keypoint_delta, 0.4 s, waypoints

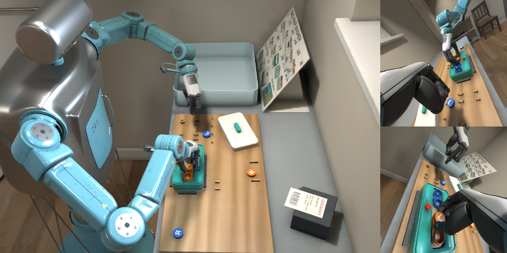R -57 987 869, 0 100 0, 53 0 85, 25, tips 15 27 124, 24 66 125, 6 66 125. L -40 937 1093, -1 97 -25, -38 22 90, 0, tips 21 -44 80, 17 -48 125, 6 -43 74. Base. Camera 1067, -3 68 73, 100 5 0

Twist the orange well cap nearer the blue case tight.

R500503500498501496503501503t500499500i500498500m500502500 L500500500t500501500i500500500m500500500 B500500500
